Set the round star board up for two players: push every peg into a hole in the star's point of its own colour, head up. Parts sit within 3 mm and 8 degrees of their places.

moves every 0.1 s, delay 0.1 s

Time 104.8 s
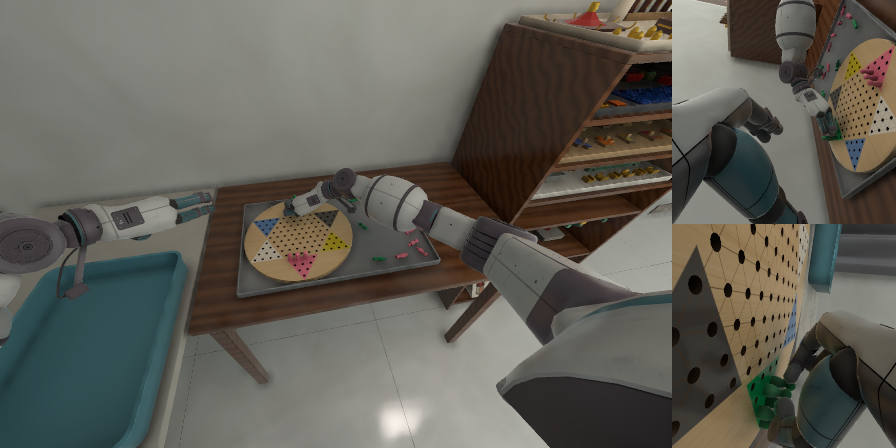C547 R461659428446553566424503436009t524537633i526579636m509554589e586609334 L407607356490566574408521469119t521514652i530370654m506370654e352598205

Rm500500502
R500499500
hold
R500498500m500500501
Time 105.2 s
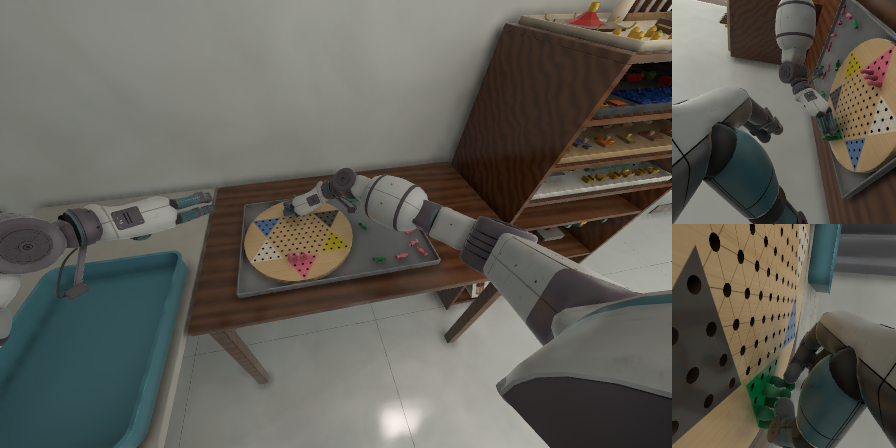C547 R461659428446552566424503436010t524537633i526579636m508554592e586609334 L407607356490566574408521469119t521514652i530370654m506370654e352598205

R503494498
R507487496499501500500
R520483500494506499500
R539483509484514497500e530471507
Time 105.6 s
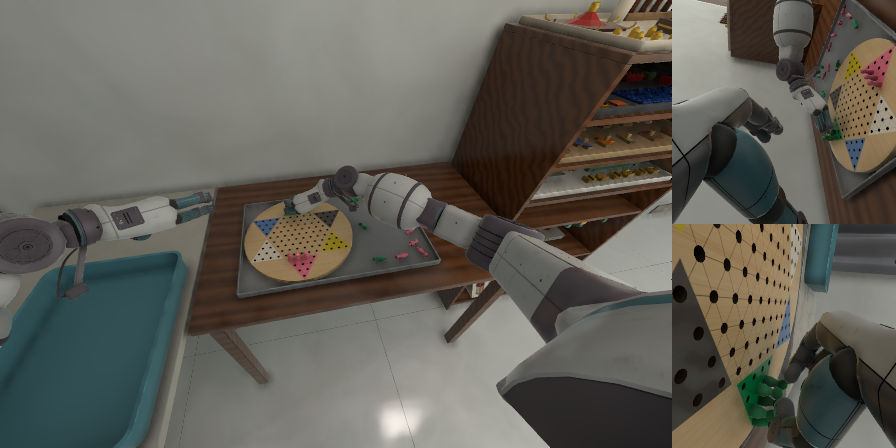C547 R463656427448554566422502437010t524537633i526579636m508554593e589608334 L407607356490566574408521469119t521514652i530370654m506370654e352598205

R554487517479519496500e532465507
R559493521479520496500e528469504
R560499522480519496500e524475502
R561501522480519497500e521479501
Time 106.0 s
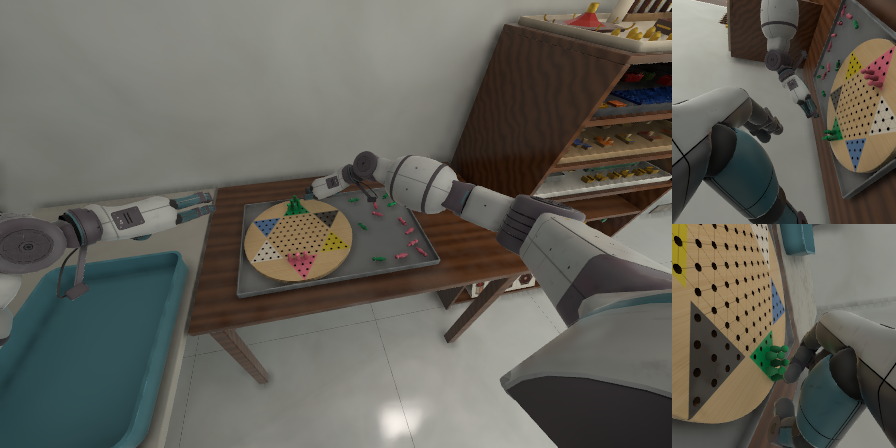C547 R486652434468574559408492461009t524537633i526579636m508554593e602595336 L406607356490566574408521469119t521514652i530370654m506370654e352598206

R561500522481520498500e519480500
R561499522482521498500e517480499
R562500520483521498500e516482499
R562501519483521499500e514484499
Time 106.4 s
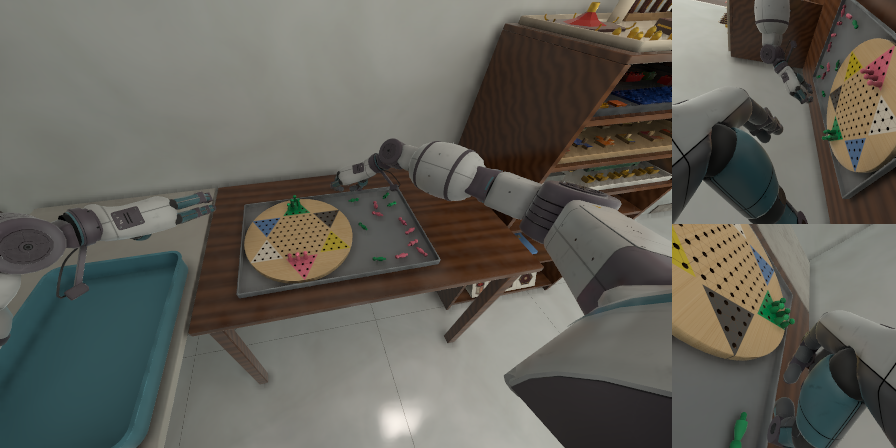C547 R514653442486589543401487494010t524537633i526579636m508554593e610587336 L407607356490566574407521469119t521514652i530370654m506370654e352598206

R562501519483522499500e512485499
R563499520483523499500e509486500
R562504518482525499500e505488501
R559509517481529500500e500490504
